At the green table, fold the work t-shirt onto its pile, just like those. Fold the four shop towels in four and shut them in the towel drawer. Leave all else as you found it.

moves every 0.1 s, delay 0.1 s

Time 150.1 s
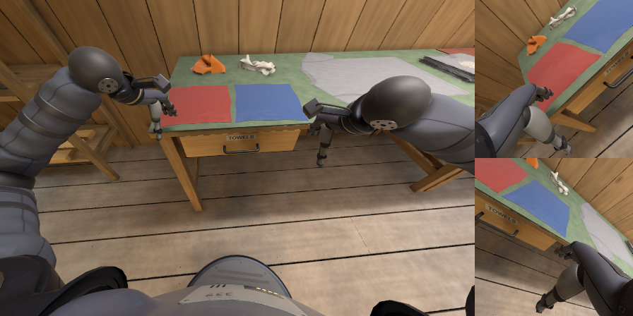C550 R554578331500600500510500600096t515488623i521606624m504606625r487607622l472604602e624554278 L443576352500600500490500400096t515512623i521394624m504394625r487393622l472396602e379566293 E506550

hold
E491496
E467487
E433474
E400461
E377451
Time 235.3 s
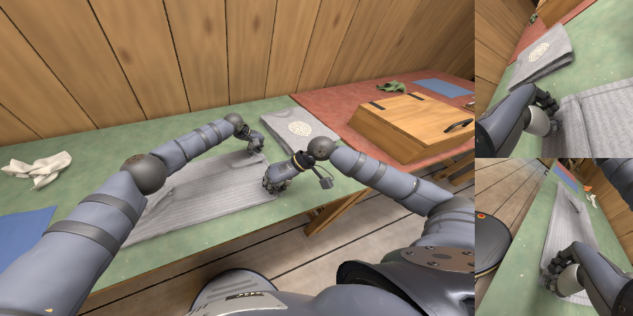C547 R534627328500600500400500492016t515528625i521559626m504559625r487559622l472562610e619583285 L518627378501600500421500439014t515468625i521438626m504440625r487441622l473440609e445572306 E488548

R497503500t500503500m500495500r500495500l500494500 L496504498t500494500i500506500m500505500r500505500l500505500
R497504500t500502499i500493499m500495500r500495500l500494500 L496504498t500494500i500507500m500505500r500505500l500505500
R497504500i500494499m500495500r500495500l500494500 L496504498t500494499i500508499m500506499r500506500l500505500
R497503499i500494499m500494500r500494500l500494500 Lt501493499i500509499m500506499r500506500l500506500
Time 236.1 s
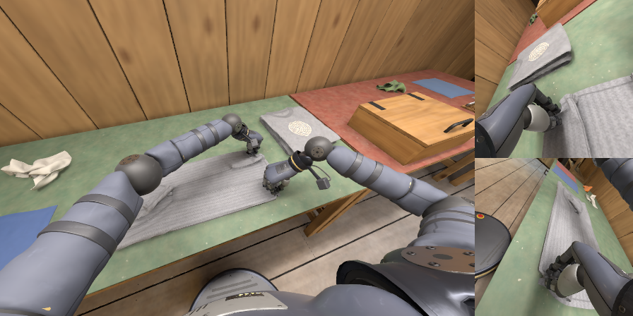C547 R532627328501600500400501492004t514530625i521548625m504550626r487547622l472549609e618585286 L517627377500600500421500439002t514465626i521447626m504448626r487453622l472451609e443572306 E488548

Rt505537484i498482491m501490495 Lt506459480i498522490m501511494
hold
Ri497482491m501490495
Rt504533485 Lr501501499
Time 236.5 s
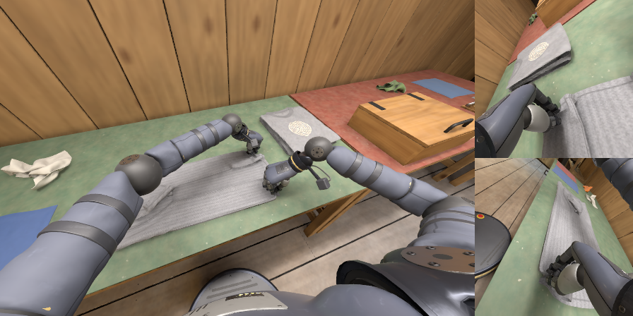C547 R532628328501600500400501492000t515534624i521548625m504549625r487546622l472549609e618585286 L517627377500600500421500439001t513463626i520447626m503448626r487452622l472451609e443572306 E488548

Rm500490495
hold
Rt504534484
Rm502490495
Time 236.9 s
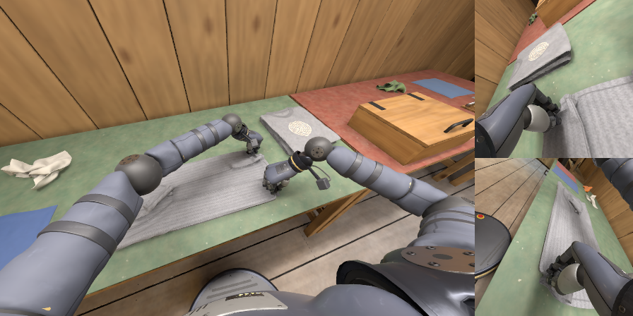C547 R532628328500600500400500492000t514535624i521548625m502548625r487546622l472549609e618585286 L517627377500600500421500439001t514463626i520447626m503448626r487452622l472451609e443572306 E488548

Rm503490495
hold
hold
R501503501
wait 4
R498497500 L497498499500500500500
R495490499 L493492498
R491482498 L489483497500500499500
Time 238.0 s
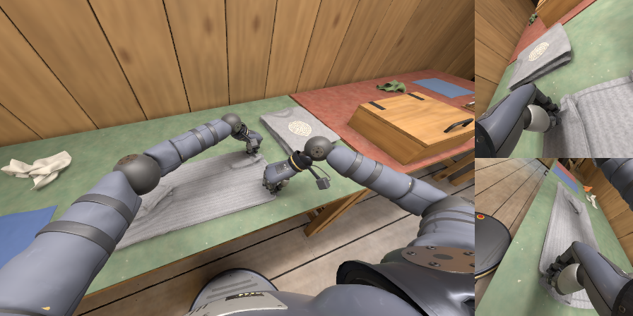C548 R530626327501600500400501492000t514535624i521548625m502548625r487546622l472549609e617585287 L515626376500600500421500439001t514463626i520447626m503448626r487452622l472451609e440571306 E488548

R488476496500500499500 L487476495501500498500e475486501
R486474494 L485473495501500498500
R484475494501500499500 L484475494500500498500
R483477495 L484477494500500498500
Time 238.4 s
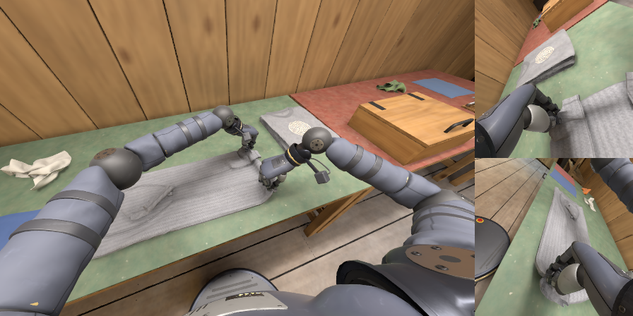C548 R526617326501600500400501492000t514535624i521548625m502548625r487546622l472549609e616584290 L510617374503600501421503439001t514463626i520447627m503448626r487452622l472451609e432567306 E488548

R483478495 L483477495501500498500
R482478494500500499500 L482477494501500497500
R483479493 L482480494
R488487496 L488488496
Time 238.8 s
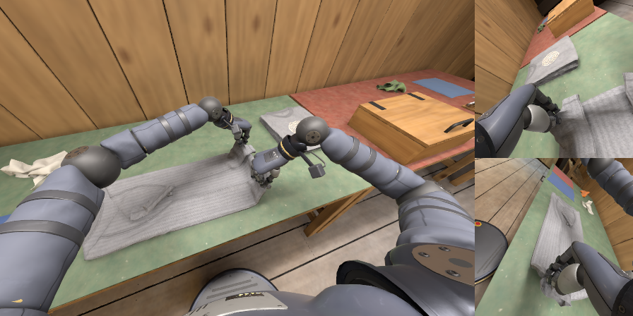C548 R518607324503600501400503492000t514535624i521548625m502548625r487546622l472549609e610585297 L503607372506600502421506439001t514463625i520446627m503448626r487452622l472451609e422564305 E488548

hold
R501500500 L501500500
L501500501500500500500
hold
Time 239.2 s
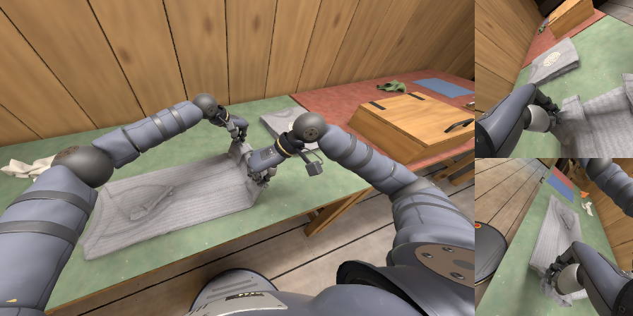C548 R517605323503600501400503492000t514535624i521548625m502548625r487546622l472549609e607585300 L501605371506600502421506439001t514463625i520446627m503448626r487452622l472451609e419563304 E488548

hold
R499500500 L499500500
L499500500
hold
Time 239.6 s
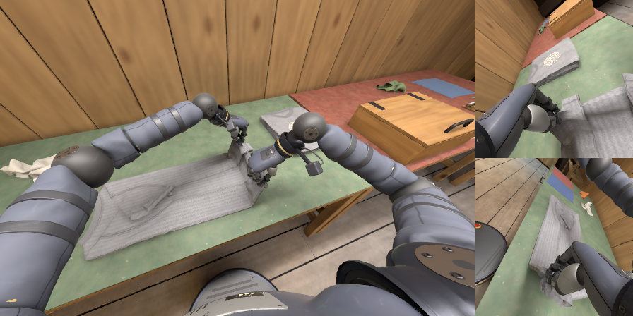C548 R517605323503600501400503492000t514535624i521548625m502548625r487546622l472549609e607585300 L501605371507600502421507439001t514463625i520446627m503448626r487452622l472451609e419563304 E488548

hold
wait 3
R492492497 L492492497500500499500
R483483494500500499500 L484483494501500498500e481492495
R478478493 L479478493501500497500e476489493
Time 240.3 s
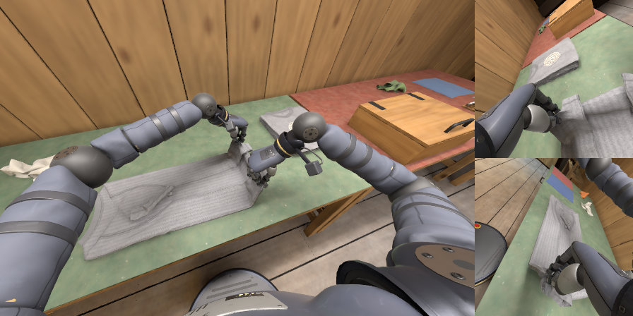C548 R515604322503600501400503492000t514535624i521548625m502548625r487546622l472549609e606585301 L500604371507600502421507439001t514463625i520446627m503448626r487452622l472451609e417563303 E488548

R479479493 L478479493e478492492
R480479493501500499500 L479479493500500498500e480495492
R481479493 L481479493501500498500e480495491
R480480493500500499500 L480480493501500498500e481495491
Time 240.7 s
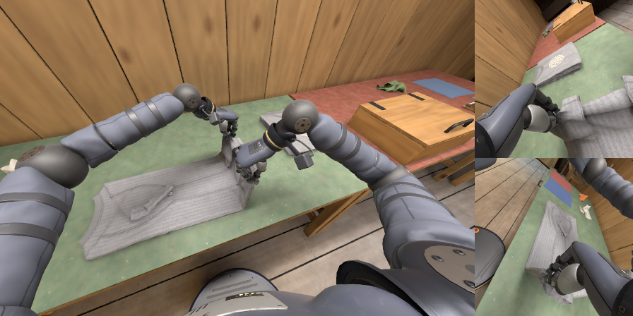C548 R507595320504600502400504492000t514535624i521548625m502548625r487546622l472549609e596584310 L491595368510599503421510439001t514463625i520446627m503447626r487452622l472451609e408559300 E488548

R479480493 L479480493501500498500e481495490
R479481492500500499500 L479481493500500497500t506461481e481494490
R479481492 L479481493500500498500
R479481493 L478481493500500498500
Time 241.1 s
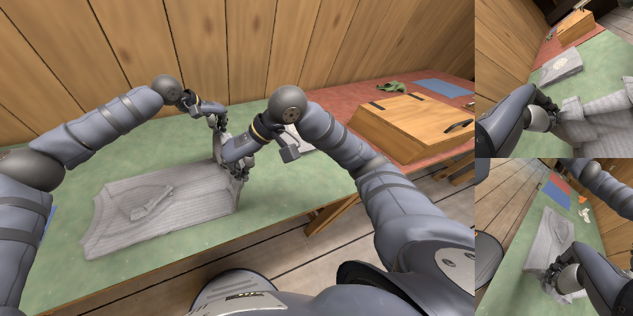C548 R498587317506600502400506492000t514535624i521548625m502548625r487546622l472549609e585580319 L483587365514599505422514440001t514463625i520446627m503447626r487452622l472451609e400557296 E488548

R478481493501500499500 L478481492501500498500
R478483492 L477483492501500497500
R477483492 L477484492
R477484492500500499500 L477484493501500498500
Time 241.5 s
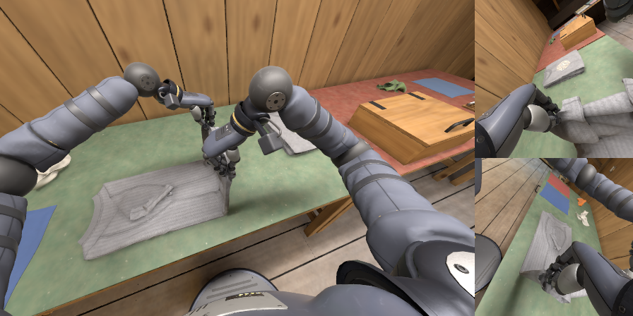C548 R488577313507600503401507492000t514535624i521548625m502548625r487546622l472549609e570573326 L472578362518598506422518440001t514463625i520446627m503447626r487452622l472451609e390555290 E488548

R477484492 L477484492501500497500
R476484492 L476485492500500497500
R475485491 L476485492500500498500
R476486491501500499500 L476486492501500498500e486496486
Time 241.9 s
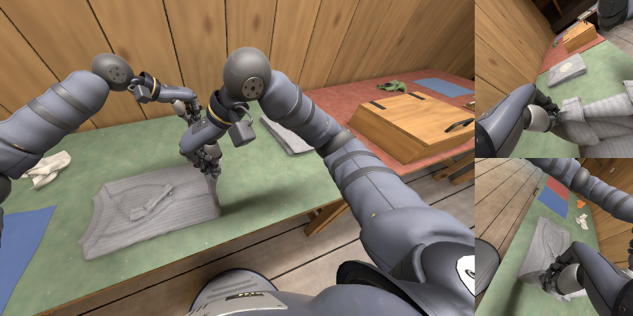C548 R479572310508600503401508492000t514535624i521548625m502548625r487546622l472549609e561568329 L463572359521598507423521440001t514462625i520446627m503447626r487452622l472451609e385555285 E488548

R477487492 L476486492501500497500e485495484
R478488493e480478503 L477488492501500497500e488498484
R480489493500500500500e486475502 L480490493
R486492495e491478501 L486493495500500499500
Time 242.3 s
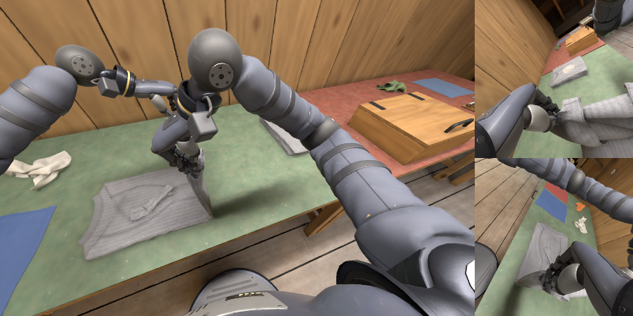C548 R469566307509599504401510492000t514535624i521548625m502548625r487546622l472549609e550561331 L454566356525597509424525440001t514462625i520446627m503447626r487452622l472451609e379554279 E488548

R491495497500500500500e496485501 L491495497500500499500
R496498499500500500500e497491500 L495498498
Re499497500
L500499500
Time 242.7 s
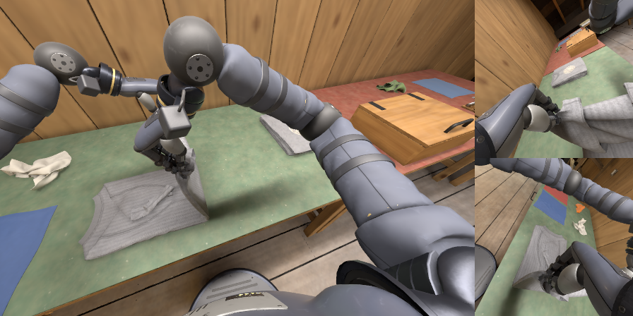C548 R464564306510599504401510492000t514535624i521548625m502548625r487546622l472549609e547554331 L449565354526596509424526440001t514462625i520446627m503447626r487452622l472451609e377554276 E488548

hold
hold
hold
hold
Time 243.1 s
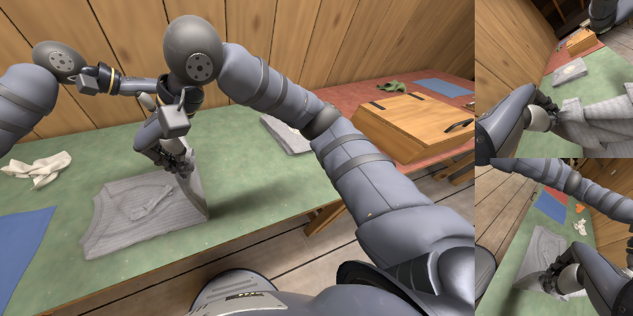C548 R464564306510599504401510492000t514535624i521548625m502548625r487546622l472549609e548554331 L449564354526596509424526440001t514462625i520446627m503447626r487452622l472451609e377554276 E488548

R501499500 L501500500
hold
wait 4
L501499500
R501500500 L502499500 B500500502
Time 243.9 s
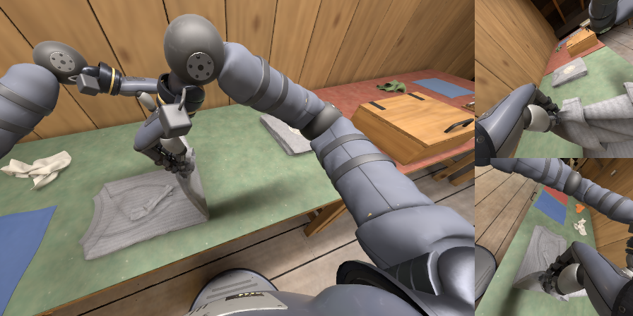C548 R465564306510599504401510492000t514535624i521548625m502548625r487546622l472549609e548554331 L449564354526596509424526440001t514462625i520446627m503447626r487452622l472451609e377554276 E488548

R502500500 L502499500 B500500504
R502500500500501500500 L503500501500501500500 B500500506
R502500500 L504500501 B500500509
R503500501500501500500 L505500502500501500500 B500500511
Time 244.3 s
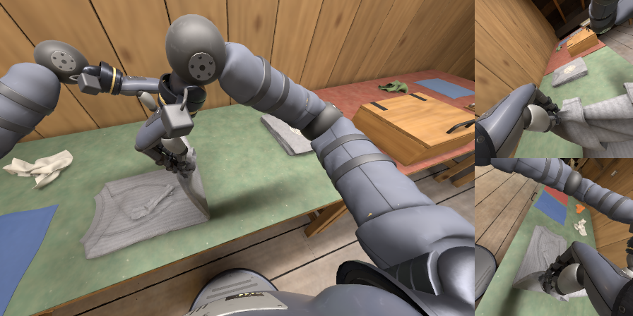C548 R465564306510599504401510493000t514535624i521548625m502548625r487546622l472549609e548554332 L450564354526596509424526441001t514462625i520446627m503447626r487452622l472451609e377554276 E488548

R504500502500501500500 L506500502500501500500 B500500513
R506500502500502499500 L509500503500502500500 B500500514
R507500503500503499500 L511500504500503500500 B500500516
R508499503500503500500 L513499505500503500500 B500500518
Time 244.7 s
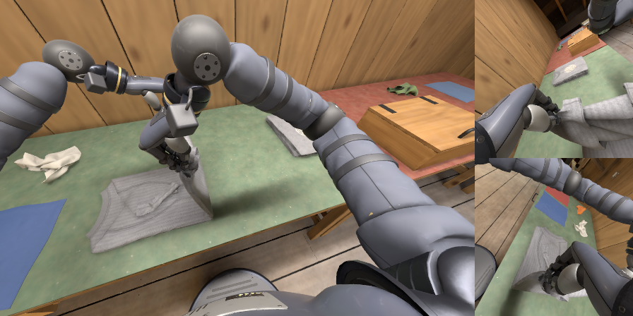C548 R467564306510599503401510495000t514535624i521548625m502548625r487546622l472549609e550554331 L453564355526596508423526442001t514462625i520446627m503447626r487452622l472451609e379554279 E488548

R510500503500503500500 L514499505500503500500 B500500520
R511500503500503500500 L516500505501503500500 B500500521
R511500504500504500500 L518500505501503500500 B500500522
R512500504500504500500 L520500505500504500500 B500500523
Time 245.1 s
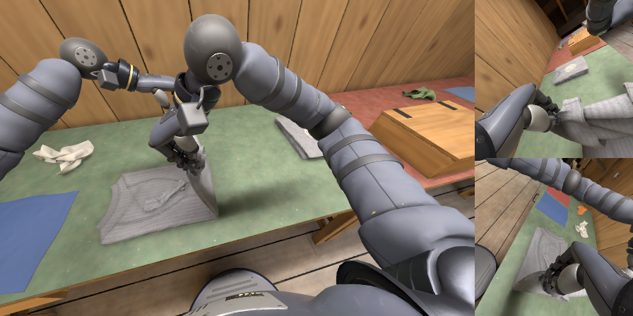C548 R471564308510599503401510499000t514535624i521548625m502548625r487546622l472549609e554554331 L459564357526596507420526446001t514462625i520446627m503447626r487452622l472451609e383554283 E488548

R513500504500504500500 L520500506500504500500 B500500524
R514500504500504500500 L521500506500504499500 B500500524
R514500503500504500500 L522499505500504500500 B500500524
R515499503500505500500 L523499504500505500500e516496513 B500500524
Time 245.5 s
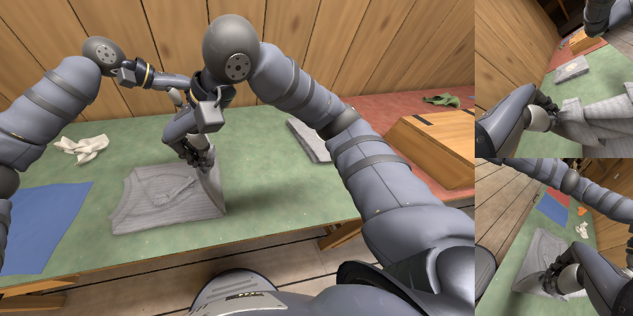C548 R477564310510599502401510506000t514535624i521548625m502548625r487546622l472549609e560555331 L468564360527596505417526451001t514462625i520446627m503447626r487452622l472451609e390554289 E488548

R515499503500505500500 L523499505500505500500e516495512 B500500524
R515500504500505499500 L523500505500505500500 B500500524
R515500504500505499500 L524500504501504500500 B500500524
R515500503500504500500 L523500503501504500500 B500500523
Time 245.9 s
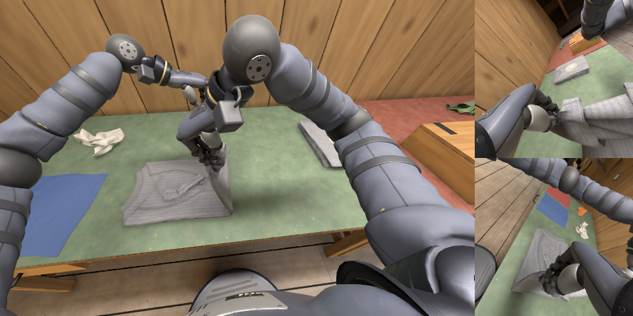C548 R483564311511599501401511514000t514535624i521548625m502548625r487546622l472549609e566555331 L478564362527596503413526458001t514462625i520446627m503447626r487452622l472451609e398553295 E488548

R514500502500504500500 L522499503500504500500 B500500522
R514500501500505500500 L522499502500505499500 B500500520
R514499501500505500500 L522500502500504499500 B500500519
R513499502500504500500 L520501502500504500500 B500500518
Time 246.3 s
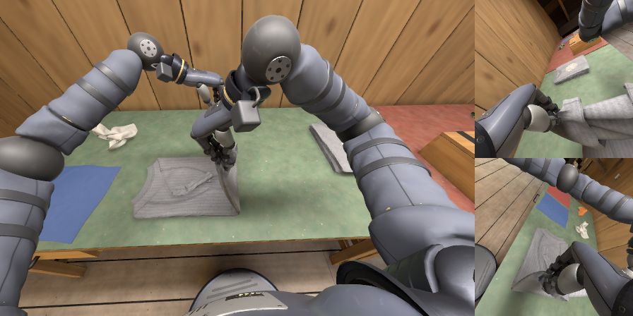C548 R489564312511599501402510519000t514535624i521548625m502548625r487546622l472549609e572556329 L487564363527596502411526463001t514462625i520446627m503447626r487452622l472451609e404552299 E488548

R512500501500503500500 L519500501500504500500 B500500516
R511500501500503500500 L517499501500503500500 B500500514
R511500500500503500500 L516499500500503500500 B500500512
R510500500500503500500 L514500500500503500500 B500500511
